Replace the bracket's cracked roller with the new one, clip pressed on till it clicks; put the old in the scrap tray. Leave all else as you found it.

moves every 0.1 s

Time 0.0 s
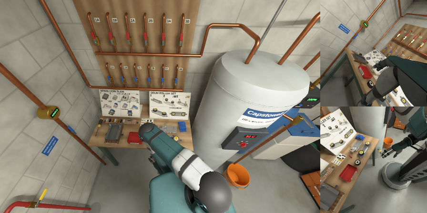C548 R488732315467588534445453569096t515488623i521606624m504606625e483636327

hold
Rm500498500
Ri498500500m500481499
Ri496500500m500456485
Ri495500500m501444462
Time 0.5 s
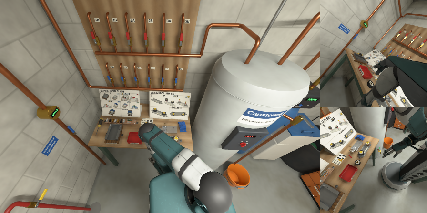C548 R488732315467588533445453569087t515488623i519605624m504575619e483636327

Ri496500500m502457456
Rm502480467
hold
Rm501498493
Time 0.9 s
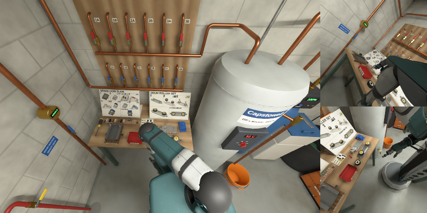C548 R488732315467588533445453569072t515488623i516605624m506544579e483636327

Rt500501501i500498501m500500495
R503501504499502499500t500511502i500484500
R508504511498505498500t500512502
R515507521497510497500t500514501
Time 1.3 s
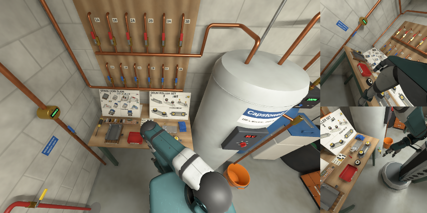C548 R489733317469589533447455571058t515495624i516592625m506544574e485635329

R521510531496514497500i500490487
R526512538495516496500i500488484
R529514542494517495500t500501497i501490485
R530514543493516495500t500505493i501491493
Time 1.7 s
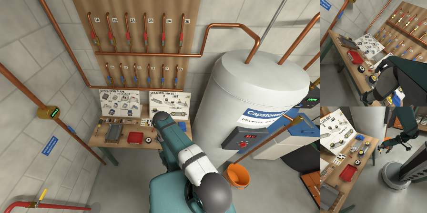C549 R501739334482593532464464586041t515504624i516577608m506544574e500630340

R531514543493516496500t500510485i500497498
R532514544492515496500t500511484i500495500
R532514544492513496500t500510488i500498500
R532513544492512496500t501507496i500499500
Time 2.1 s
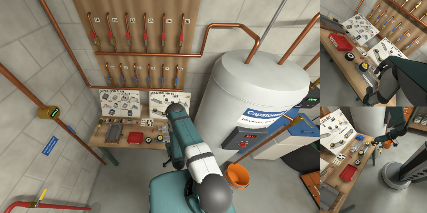C549 R514746351493597524480475595026t516517608i517572608m506544574e517622347

R532513544492511497500t500503500i501494498m500500499
R533514544492511498500t501504499i500499500m500499500
R533514544492510498500t500503498i501495499m500500499
R532513542492508498500t501509496i501494498m500500497
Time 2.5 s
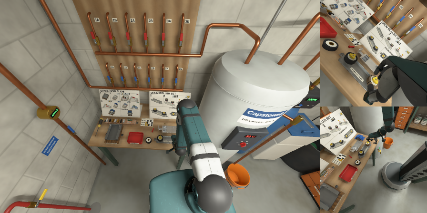C549 R527752369498599513494487599019t516522607i517568607m506544574e531617349

R529512538493507499500t500500499i500501500m500501500
R524510530495506499500t500499500i499504501m500500501
R518507522496504499500i499506502
R511503513
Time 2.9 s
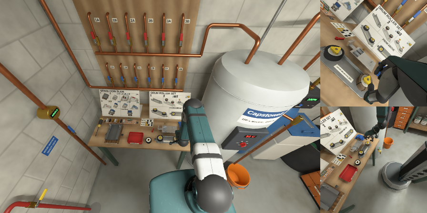C549 R535756381500600505501495600020t516523606i517571608m506544574e538617350

R505501506
R501500501500500500500
hold
hold
R500504502
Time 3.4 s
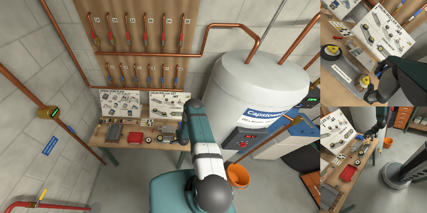C549 R536756381500600505502495600020t516522606i517571608m506544574e539617350

R499510507
R499516509
R499519508
R499519505
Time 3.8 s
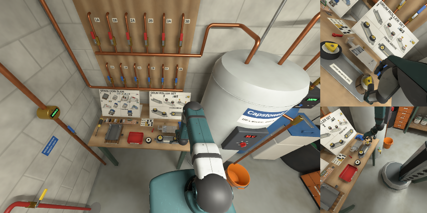C549 R536762384500600505502495600020t516522606i517571608m506544574e539623349

R499516503
R500511501
R500508500
R500505500
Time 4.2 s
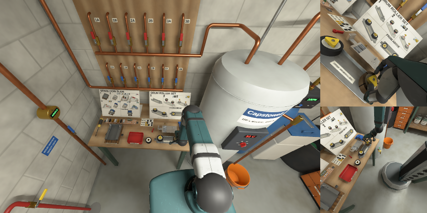C549 R535767385500600505501495600020t516522606i517571608m506544574e539628349

hold
hold
Rt501504501i501495500
hold
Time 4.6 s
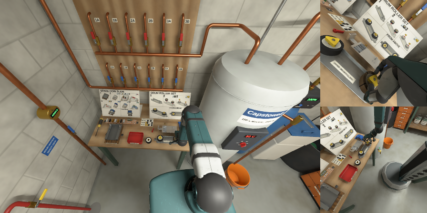C548 R535767385500600505501495600019t516523606i517570608m506544574e539628349

Ri500495500
Rt501504500i500495500
Ri499500500
Ri500501500
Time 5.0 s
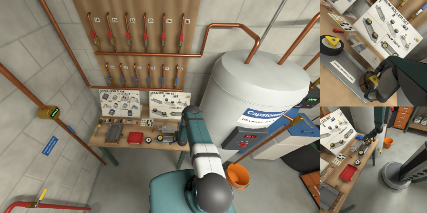C548 R535767385500600505501495600014t517526606i517566608m506544574e539628349

Rt500500499i500497499
Rt500504499i501492497m500500498
Rt501508497i502487495m500500497
Rt501510497i502488495m500500497
Rt501511497i502488495m500500497
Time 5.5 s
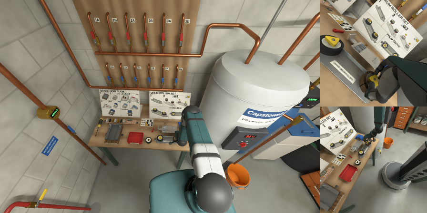C549 R535768385500600505501495600011t517528605i518565607m506544571e539628349

Rm500500497
Ri502487494m500500497
R500499499t501510496m500500497
R500497499
